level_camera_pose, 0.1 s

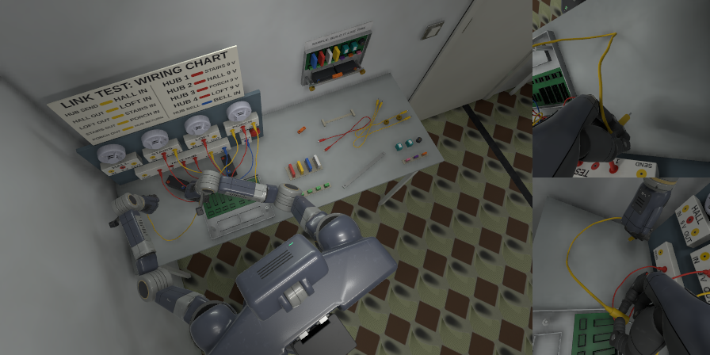R -306 1311 401, 17 98 -3, -97 17 18, 0, tips 18 35 106, 19 55 108, 6 45 63, -10 43 56, -22 42 50. L -556 1340 422, -40 64 66, -63 -72 31, 0, tips 13 -42 125, 18 -51 125, 7 -44 63, -10 -43 57, -22 -41 52. Base. Camera 1474, -3 93 36, 100 3 0
R423828350517598497403517518000t500500500i500500500m500500500r500500500l500500500 L361835355460564566437428531000t500500500i500500500m500500500r500500500l500500500 B500500500

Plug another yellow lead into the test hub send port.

R424828350517598497403517518000t500511496i504485488m500500501l501500501 L361834355463567565433432531000t503489497i501511496r500500501
